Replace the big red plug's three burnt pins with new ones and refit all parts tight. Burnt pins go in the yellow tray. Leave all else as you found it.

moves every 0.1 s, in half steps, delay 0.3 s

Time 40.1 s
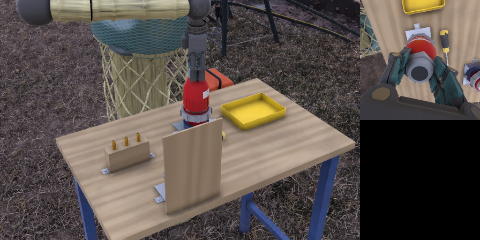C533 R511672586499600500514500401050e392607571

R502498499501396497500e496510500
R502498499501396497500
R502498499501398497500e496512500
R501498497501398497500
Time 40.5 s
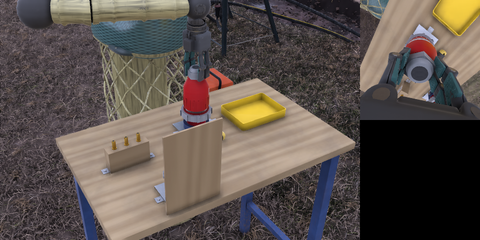C533 R511672587499600499585500448050e392609570

R501498497501396497500e496514500
R501498497501396497500
R501498497501398497500e496512500
R501498497501400497500
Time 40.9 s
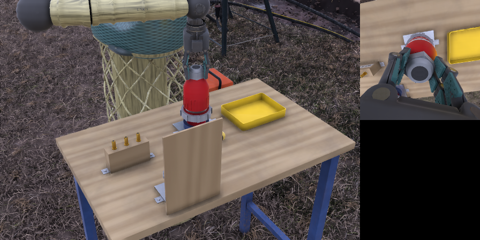C533 R510672587499600500597501523050e391611570

R500498500499432498500e498506501
R501494502499474498500
R503492501
R503492501
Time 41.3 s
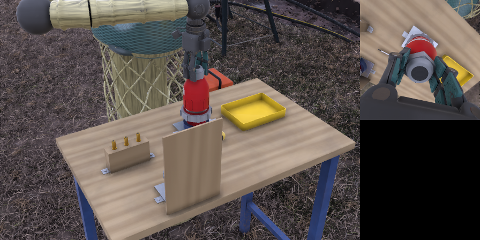C533 R510672586499600501564500577050e391613570

hold
R501496502
hold
hold
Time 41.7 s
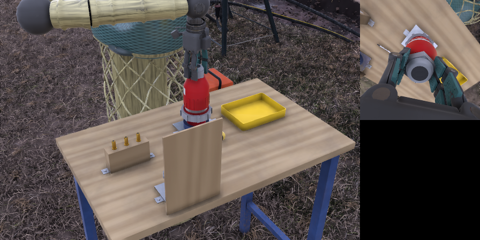C533 R510671586500600500560500580050e391613570

R500490500
R500476500
R501450502e499484503
R501428502e503478503
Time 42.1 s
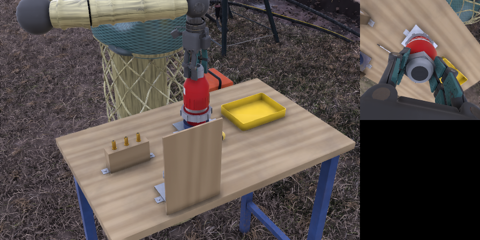C533 R510670586500600500560500580050e391612570

R501430502
R495446502500506500500
R475468503500524500500
R448482502500546500500
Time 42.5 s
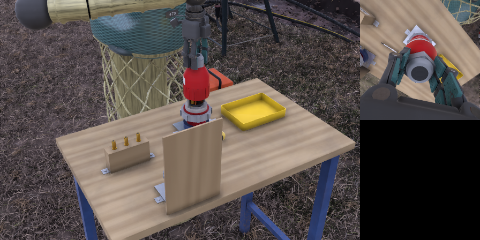C533 R510657586500600500560500580050e391608571

R423492504501568502500e424504526
R405496504501584502500e408512535
R401500503501590502500e396514543
R401498503501592502500e401516547
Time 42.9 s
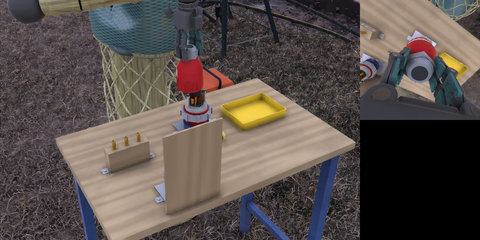C533 R502653587501600500578500563050e384605573

R401500505501592502500e405518552
R406508505501588502500e408522555
R422530502501572502500e420534547
R442558502501554502500
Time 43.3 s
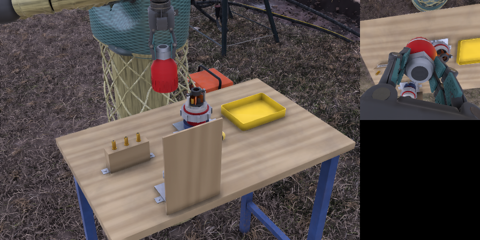C533 R480653587500600500600500499050e363608582

R465592500501534502500
R485614500500516500500
R496624502500506500500
R500620500
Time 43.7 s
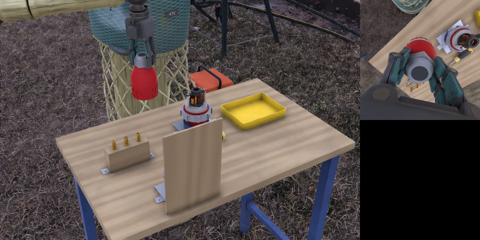C533 R465662588500600500587500452050e346615593

R501592502e503526497
R501560502e499522498
R501534502
R503520501
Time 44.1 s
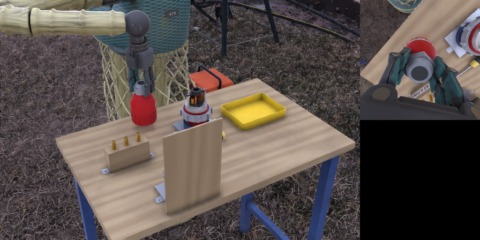C533 R463689587500600501585501447050e343622594

R503510501
hold
hold
hold
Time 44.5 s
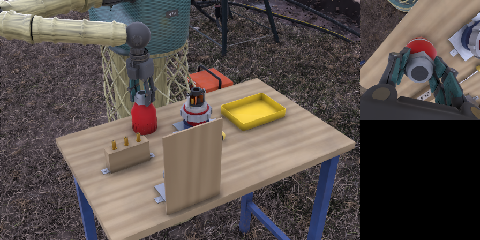C533 R463696588500600500585500448050e343625594

R500498500500500500500
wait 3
R501500502500500500518
hold
hold
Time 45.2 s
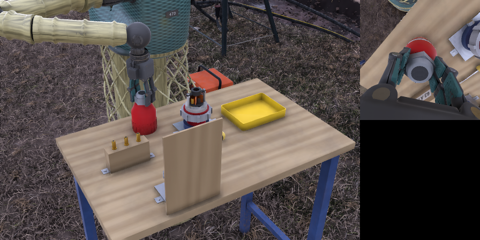C533 R463696587500600500585500447050e344625594

hold
R503492501
R503474501
R501456502
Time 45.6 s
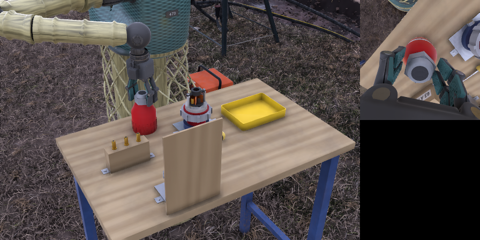C533 R463696588500600500585500447068e344625594

R501440502
R506436499500508500500
R519452494500528500500
R533472485500550500482
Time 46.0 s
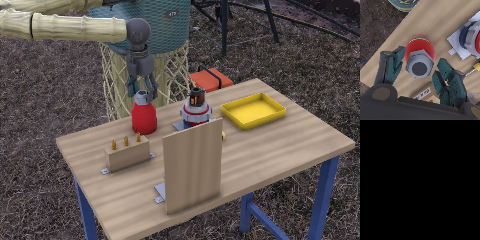C533 R463691588500600500585500447068e343624594

R546488479501570502500e540490467
R551496477501584502500e553490463
R555500475500588500500e554490464
R555498477500590500500
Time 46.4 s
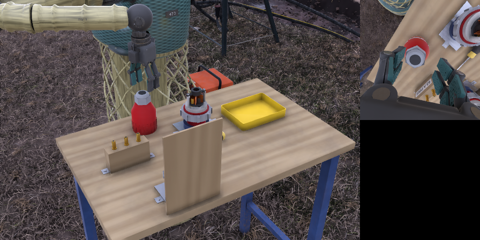C533 R468680585500600500567500426056e349619590

R554498478500590500500
R553500476500590500500e553488472
R553498476500590500500e549492473
R554498478499590498500e548492476
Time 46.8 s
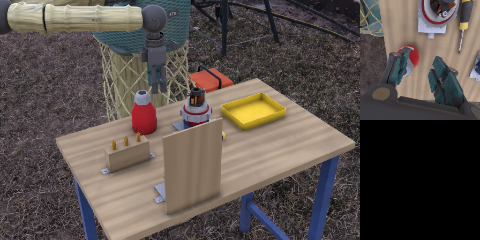C533 R479680581500600500516500401050e358617584

R554500478499590498500e549490478
R553500476500590500500e554490478
R553498476500590500500e554486480
R554500478500590500500e551488481
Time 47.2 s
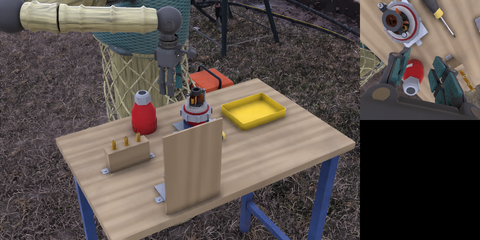C533 R492680575500600500442500418050e373614577

R552498479500590500500e553492482
R552500479500590500500e550490484
R552500479500590500500e551488486
R552508479500588500500e555494486
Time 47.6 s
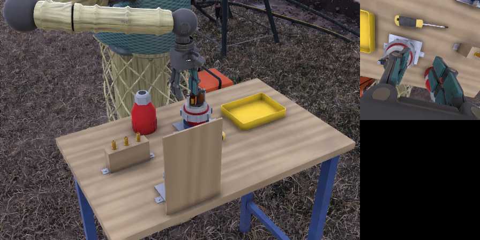C533 R503680569500600500404500473050e385611572

R552526479500588500500e555500486
R550550480500584500500e551510486
R543574483498574501500e551524486
R534590487497558499500e543536487
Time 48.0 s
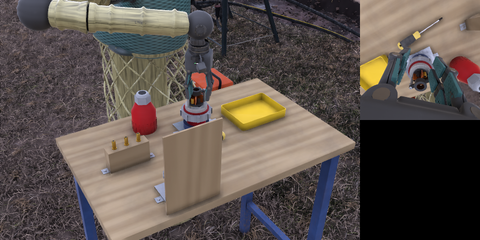C533 R513680565500600501405499532050e393610570

R521596493499536498500e526542490
R510588498499518498500e515536493
R503570501e509528496
R501544502e505522498
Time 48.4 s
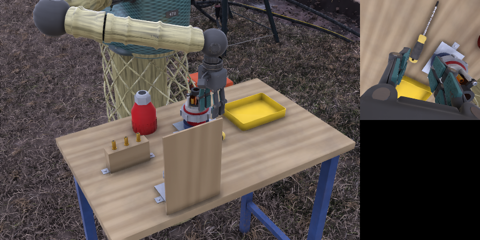C533 R523695561499600500436499577050e405614567

R500520500
hold
hold
hold
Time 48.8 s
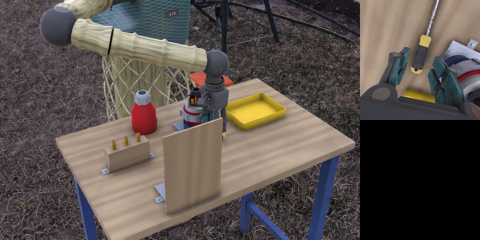C533 R524711561500600500443500582050e408621566

R501514502
R502532504
R502548504
R501552502e510524498
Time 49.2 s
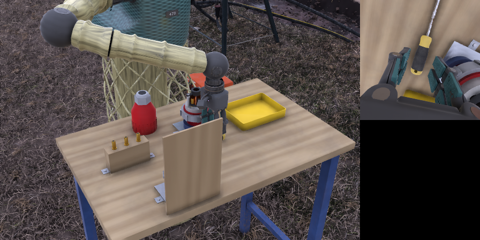C533 R524712561500600500442500582050e408621566

R501540502e504528498
R500524500e502516499
R500508500
hold
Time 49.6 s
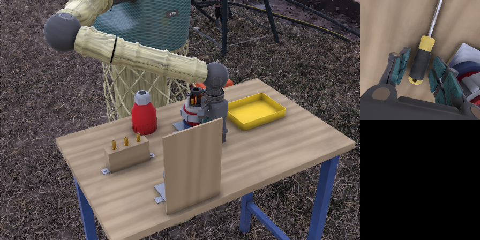C533 R524723561500600500442500582050e410627565

R501500502
R501500502500500500479
hold
hold
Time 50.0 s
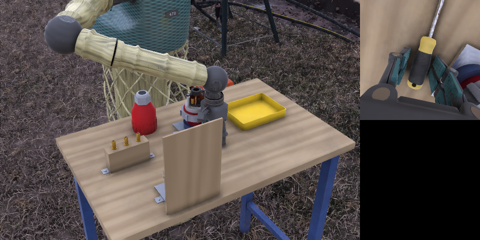C533 R524724561500600500442500582050e410627565

hold
hold
R500498500500500500496
hold
hold
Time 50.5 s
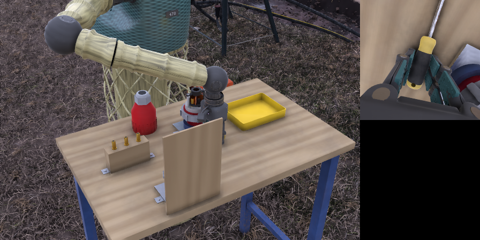C533 R524724561500600500442500582032e410627565

hold
R500480500
R502458499500498500500
R506430493500488500500e495468502
R509412485500478500500e499466503
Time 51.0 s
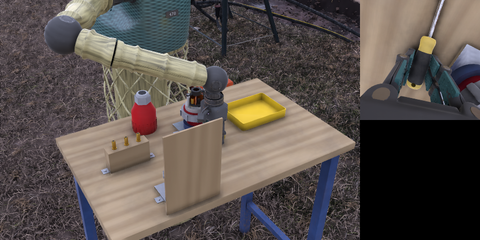C533 R524724561500600500442500582032e410627565

R513410481500466500500e499466503
R515420480500452500500e505470502
R517444484502430499500e509482500
R517466490504414498500e513494499
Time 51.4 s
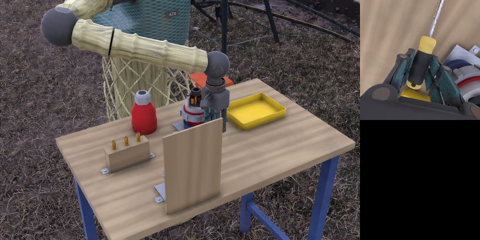C533 R526705558501600500430500571032e408619566

R517482494505406498500e514502498
R515490495506404499500e521506497
R516492497504402500500e527506497
R518492496504402500500e531504497
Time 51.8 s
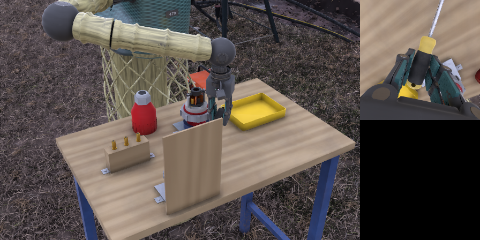C533 R529697555501600504402500518032e411617566

R516494497503402503500e531506497
R514494498503400503500e536504497
R516492497504398505500e539500498
R517492499502396505500e537498499
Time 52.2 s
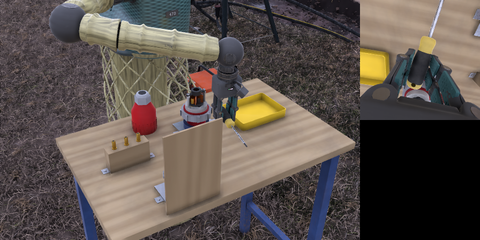C533 R532695554496600507411500455032e415618565

R516494497501394506500e533490500
R516494497499394507500e531488501
R516492497499394507500e527490501
R516492497498390505500e516488502
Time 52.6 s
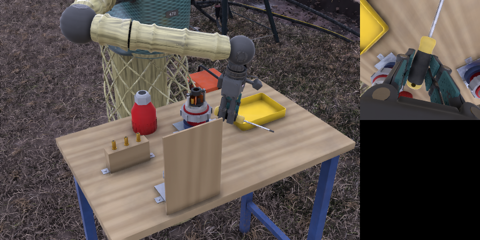C533 R536694554487599503478500402032e425618565

R515492495496388506500e510484502
R515494495493388508500e501486502
R515498493488388508500e496486502
R514506492484390507500e483488501
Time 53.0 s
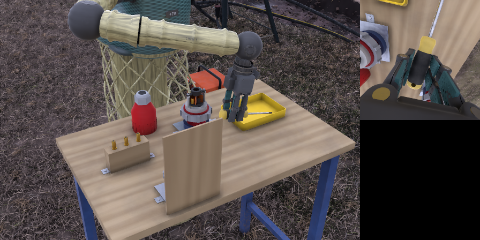C533 R539693553484598491548500412032e429616565

R513510490476392506500e470492501
R510516489472396502500e456500500
R508520488470402496500e441508500
R505516491475424494500e439508501
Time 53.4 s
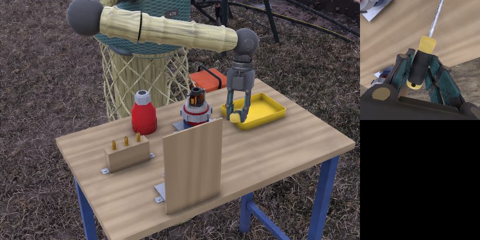C533 R542693551493595471597500477032e429613565

R502510495484450494500e452508502
R503506497492472497500
R503502501
hold
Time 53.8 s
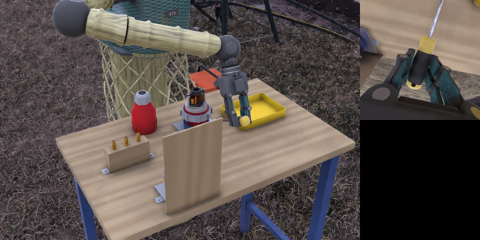C533 R544697548519588456592500540032e418614565

hold
hold
hold
R500500500
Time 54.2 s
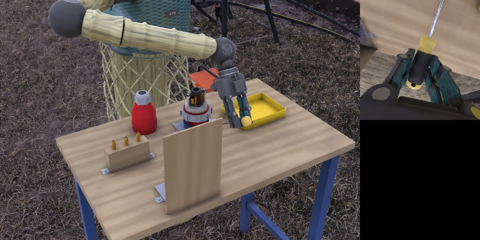C533 R544698548523587456588501548032e415614565

R499500498
hold
hold
hold
R499512503
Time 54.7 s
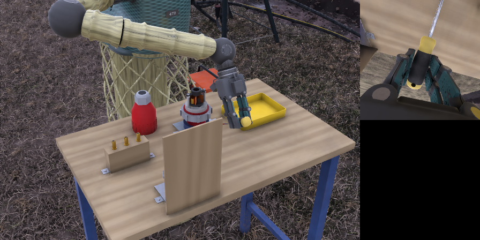C533 R544698548523587456588501547032e415614565

R500526504
R500536504e501522497
R498538505
R494526511
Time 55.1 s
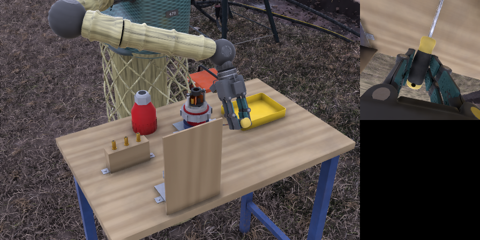C533 R544700548523587456588501547032e415614565

R494510516502500499500
R492492517504500500500
R492480517508500503500
R491472519514498507500
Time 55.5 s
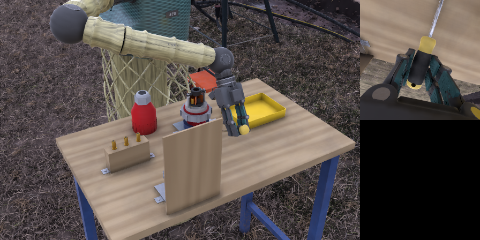C533 R543706550523587456588500547032e416618565

R489470525518498510500e495482502
R486466528518500510500e490484502
R484464532518500511500e495484502
R482468537518500511500
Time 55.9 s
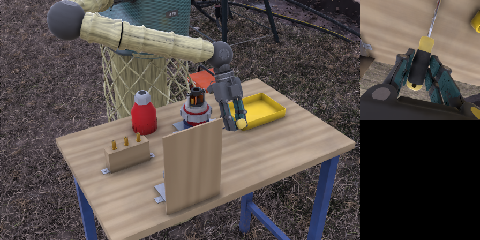C533 R541701554520591464588499548032e413615566

R481472540518500511500
R478476543518500511500
R477482546520500511500
R475488546520500511500e492498501
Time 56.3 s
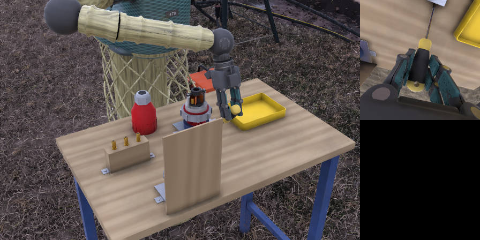C533 R537693561513596476588500548031e412610566

R476494544520500511500e491506500
R476500539518500510500e496508500
R480504538518500510500
R483508534515500509500
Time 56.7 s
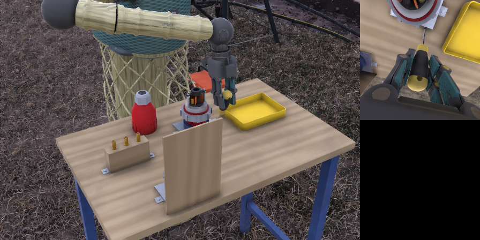C533 R532688570506599489588500548032e410608567

R486512526512500508500
R491512515
R495514504
hold
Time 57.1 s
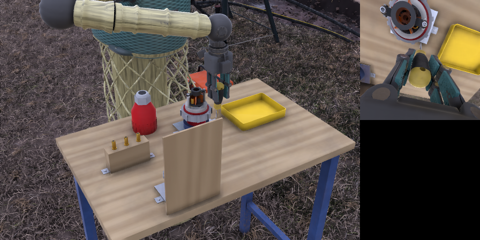C533 R528687578501600499588499548032e409608567

hold
R499512498501502502490
hold
R501512497501500502500
hold
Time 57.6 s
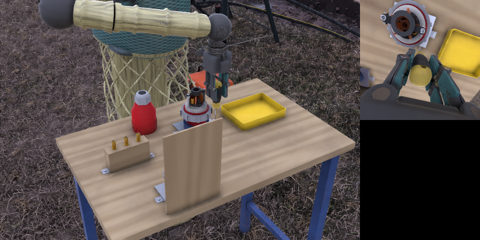C533 R528687578501600500588499548031e409608567

R500512500
hold
hold
hold
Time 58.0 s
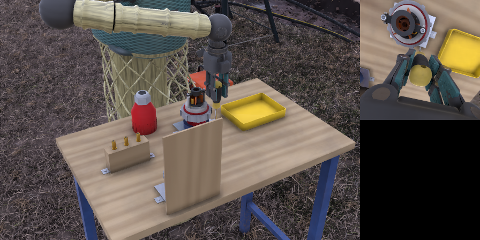C533 R528687578500600501588499548031e409608567

R499494498
R499472498501502502500e496490502
R502442499500512500500e495480504
R501428502498528501500e494468507
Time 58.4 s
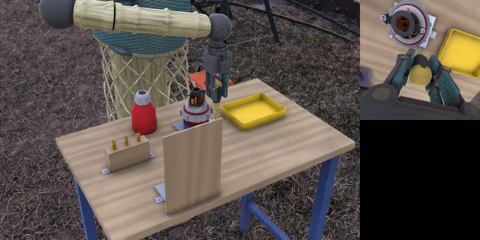C533 R528687578500600500588499548031e409607567

R499436503498552501500e495464509
R499450503500574500500e495466509
R498456501501590502500e497468508
R496458502501598502500e495466509
